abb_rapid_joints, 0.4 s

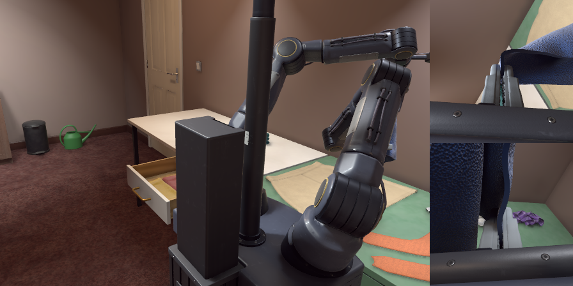R joints -36 58 4 95 -116 77 113, 603 8 1100, 92 -34 -19, -26 -89 37, 3. L joints -23 43 36 61 -91 91 -11, 615 45 1329, 71 42 -56, -48 -28 -83, 3. Torso joints 591. Base. Camera -522 -545 1491, 54 77 -33, 82 -57 2
T_ROB_R: MoveAbsJ [-35.6,57.7,4.3,94.8,-116.1,76.6,113.0], vmax, fine, tool0;
T_ROB_R: g_MoveTo 3.3;
T_ROB_L: MoveAbsJ [-23.3,43.0,35.9,60.7,-91.2,90.8,-10.7], vmax, fine, tool0;
T_ROB_L: g_MoveTo 2.9;
Set_torso [591.1];
Set_base [0.0,0.0,0.0];

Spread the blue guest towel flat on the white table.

T_ROB_R: MoveAbsJ [-31.4,49.5,4.2,106.8,-128.9,68.6,122.3], vmax, fine, tool0;
T_ROB_R: g_MoveTo 0.2;
T_ROB_L: MoveAbsJ [-20.4,40.1,37.1,64.3,-89.6,88.1,-11.6], vmax, fine, tool0;
T_ROB_L: g_MoveTo 0.7;
Set_base [0.0,0.1,0.0];
